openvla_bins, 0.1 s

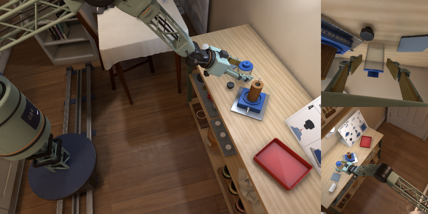R 436 -190 1086, 87 14 47, -19 -79 58, 100. Camera 887, -11 -58 -81

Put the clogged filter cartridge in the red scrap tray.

124 127 126 128 128 128 145
